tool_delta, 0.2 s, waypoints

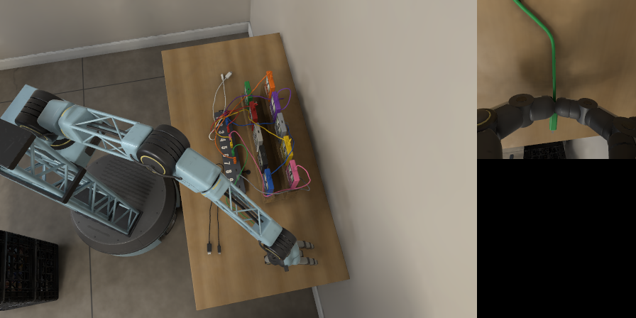R 179 1395 111, 18 98 -10, 97 -16 15, 0, tips 0 -14 157, 30 107 170, 0 7 160, -30 106 170. Base. Camera 1420, 0 94 35, 100 0 0

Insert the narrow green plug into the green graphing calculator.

R499500495498501500501t500502499i500497501m500496498r500498501 B500500500
